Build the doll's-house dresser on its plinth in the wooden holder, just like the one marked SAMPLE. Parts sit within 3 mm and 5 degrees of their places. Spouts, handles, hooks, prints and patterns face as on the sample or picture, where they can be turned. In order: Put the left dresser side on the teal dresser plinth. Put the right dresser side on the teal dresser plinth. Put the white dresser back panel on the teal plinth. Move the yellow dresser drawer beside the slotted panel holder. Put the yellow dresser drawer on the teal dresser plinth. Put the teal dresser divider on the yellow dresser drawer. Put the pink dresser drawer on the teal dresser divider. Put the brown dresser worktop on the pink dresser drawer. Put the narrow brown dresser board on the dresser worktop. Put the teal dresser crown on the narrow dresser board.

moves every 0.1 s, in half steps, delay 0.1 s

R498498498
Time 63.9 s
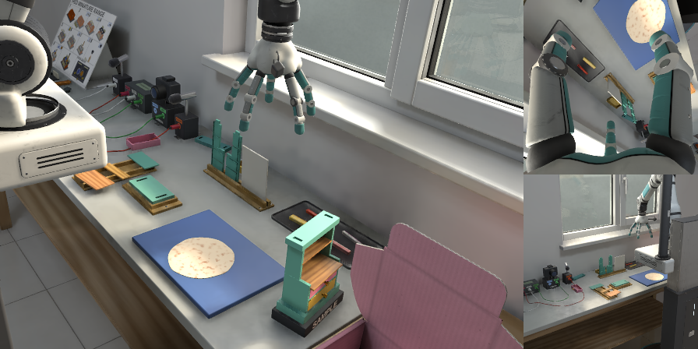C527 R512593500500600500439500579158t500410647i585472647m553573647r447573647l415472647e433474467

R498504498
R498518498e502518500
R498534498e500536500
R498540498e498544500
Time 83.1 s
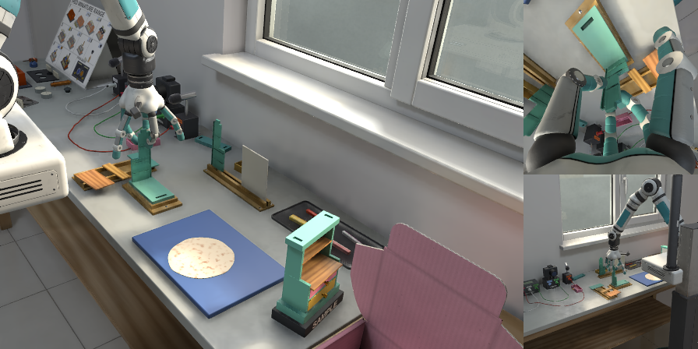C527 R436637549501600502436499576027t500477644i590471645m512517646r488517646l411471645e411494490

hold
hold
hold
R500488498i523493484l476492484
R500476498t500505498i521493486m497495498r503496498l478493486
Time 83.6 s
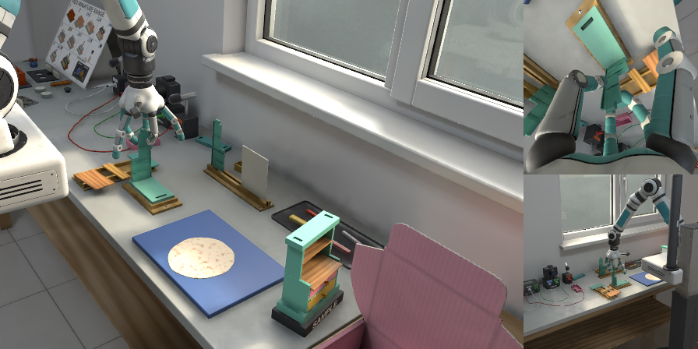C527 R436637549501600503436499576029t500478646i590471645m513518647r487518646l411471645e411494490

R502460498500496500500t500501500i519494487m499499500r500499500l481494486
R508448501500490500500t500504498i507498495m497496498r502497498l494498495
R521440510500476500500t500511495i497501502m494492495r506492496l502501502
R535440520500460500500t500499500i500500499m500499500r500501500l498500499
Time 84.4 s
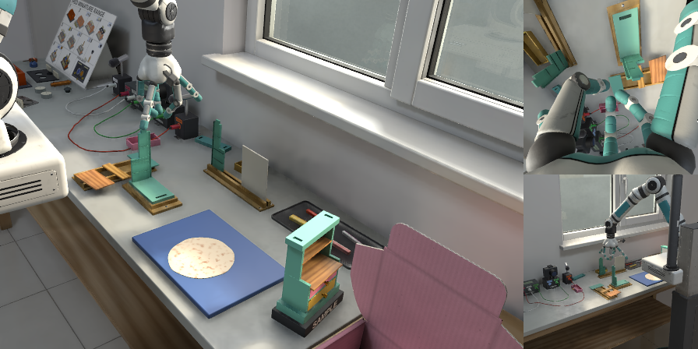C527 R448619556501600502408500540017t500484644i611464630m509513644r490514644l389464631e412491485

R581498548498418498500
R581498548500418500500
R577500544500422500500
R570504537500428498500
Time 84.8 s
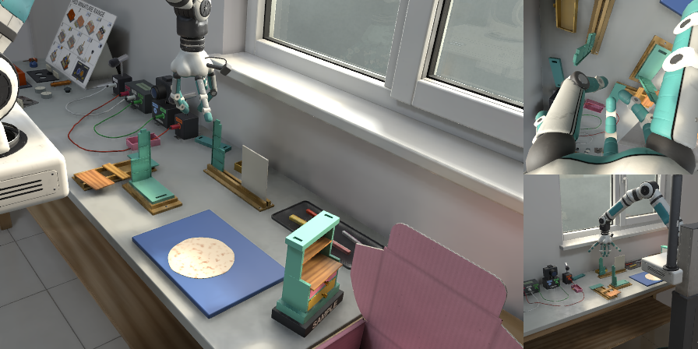C527 R466618567500600500402500478025t500479647i612464630m512516646r488517646l387464629e421500494

R552508528500444498500
R535512520500462500500
R519514509502480500500
R508512503502492498500
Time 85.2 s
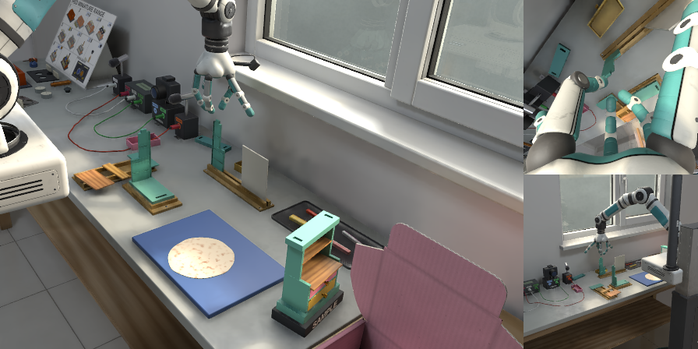C527 R479621575499600499422499437025t500479647i612464630m512516646r488517646l387464629e429510501

hold
hold
hold
R500506496
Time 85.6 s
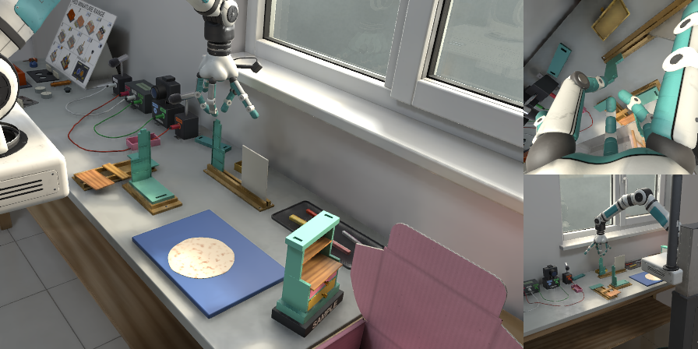C527 R479622575500600500423500436025t500479647i612464630m512516646r488517646l387464629e429510501

R500514498
R500526498
R500534498
R500534496
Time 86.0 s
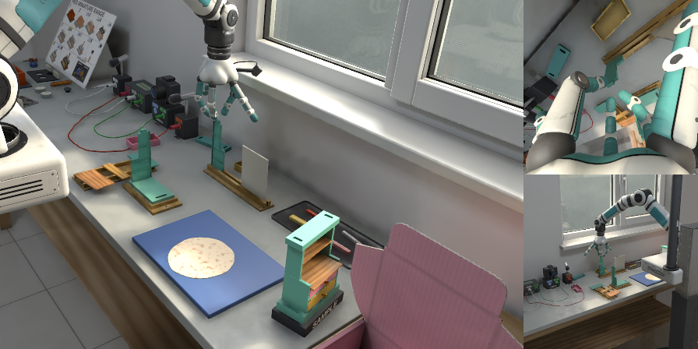C527 R479626575500600500423500436025t500479647i612464630m512516646r488517646l387464629e430512502

R500528496
R498518496
R498508498
hold
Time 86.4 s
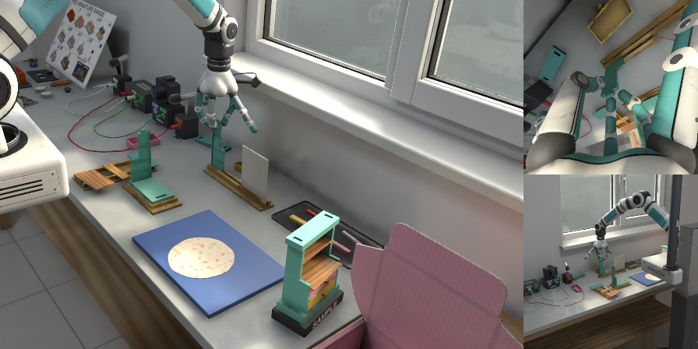C527 R480633575500600500423500436025t500479647i612464630m512516646r488517646l387464629e431514504

hold
hold
R500500496t500504500m498498500r501498500
R500502496t500505500m497497500r502496500
R500502498t500505500
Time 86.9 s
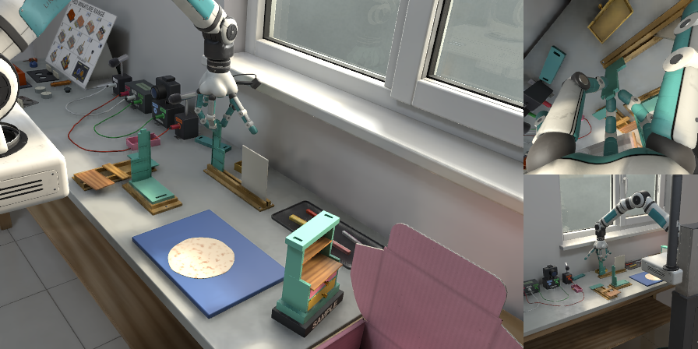C527 R479633575500600500423500436023t500481647i612464630m512516646r489516646l387464629e431515504

R500500498t500505500m497496500r503496500
R498502498t500505500r503496500
Rt500505500m498496500r503496500
Rt500505500m497496500r503496500
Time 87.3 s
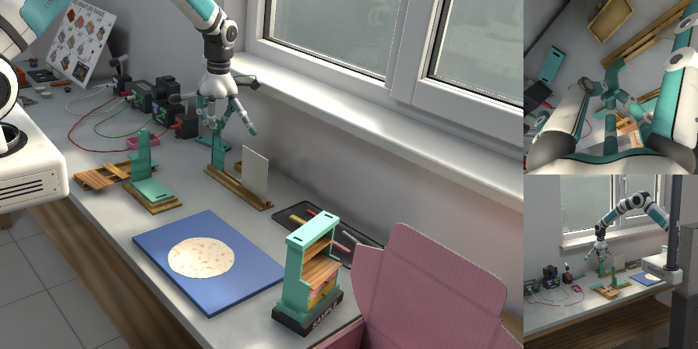C527 R479634575500600500423500436010t500488647i612464630m508511646r492511647l387464629e431515504

R500498496t500505500m497496500r503496500
Rt500501500m497496500r503495500
Rt500503498m498498498r502497498
R500498498t500508495i498500502m496495496r504495495l504501504
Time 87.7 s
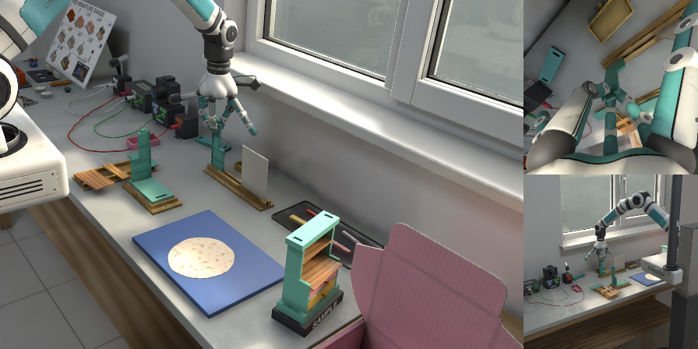C527 R479634575500600500423500436006t500490648i612464630m507509648r493509648l387464629e431515504

R500488498t500513492i495501505m494493493r506493493l506502505
R500476498i492502507m494492494l506502505
R498464496i492503506r506492494l506502505
R496458494500504500500i494502505l506502505
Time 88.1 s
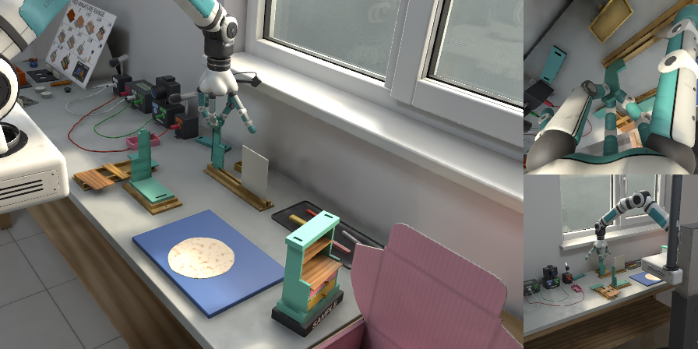C527 R480631575500600500423500436004t500492646i606465635m506509646r494509646l393465634e431514504

R489458481500516500500i496502503l506502505
R482462467500532500500i494502504r506492495l506502504
R470468446500552502500i497501502l506502504
R459474427500568502500
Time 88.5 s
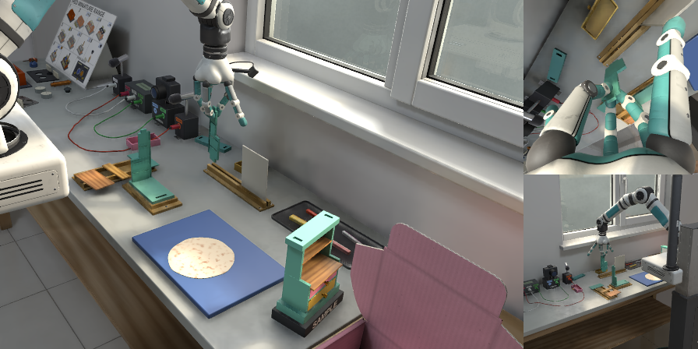C527 R476623570500600500413500451004t500492646i597469642m506509646r494509646l400468640e428508499

R452480416500578500500m495492495l505502503
R448486410500584500500
R446496408500586502500
R446504410500586502500l503501501
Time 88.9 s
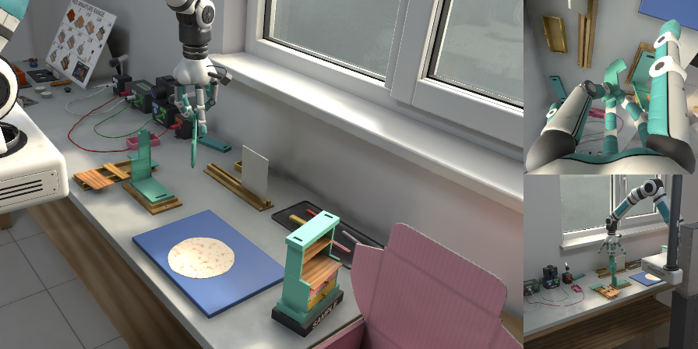C527 R466619552500600501401500510004t500492646i597469642m507509646r494509647l405470643e420495487

R450512414498584502500
R454518419498578502500l503501501
R462522435500562502500l503501501
R473524454500544502500
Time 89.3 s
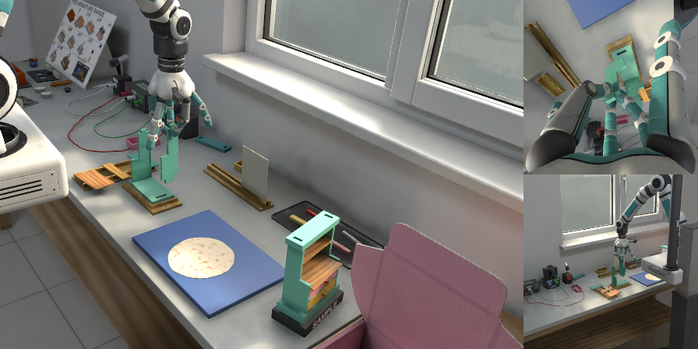C527 R454624533500600501428499569004t500492646i597469642m507509646r494509647l409471644e413487475

R486520473498524500500
R495514488498510500500
hold
hold
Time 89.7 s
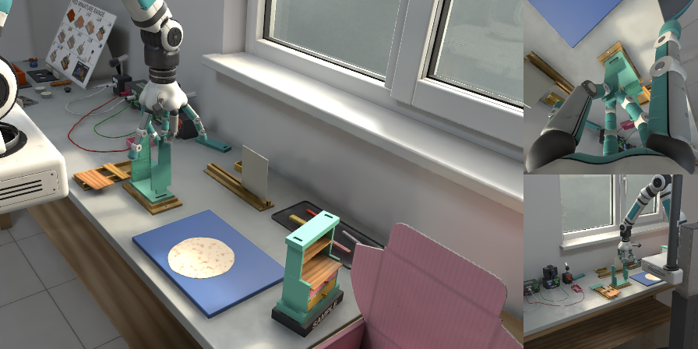C527 R452627529499600500436500577004t500492646i597469642m507509646r494509647l411471645e413487475

hold
R500502498
R498506500498500500500
R498508500
R500508500498500500500
